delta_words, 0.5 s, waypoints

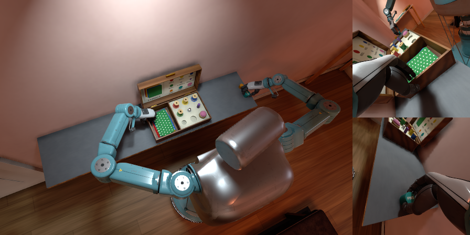R 565 1106 643, 0 100 0, -97 0 26, 28, tips 15 25 124, 22 68 125, 4 69 125. L -59 1070 419, 0 100 0, -91 0 -42, 23, tips 15 -28 124, 21 -66 126, 4 -66 126. Base. Camera 1136, 8 92 38, 100 -9 0

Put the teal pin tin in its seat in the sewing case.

R left 18 up 49 near 13 tipaway 0 close 15t501510498i500493498m500497499 L right 0 close 1t500501500i500500500m500500500
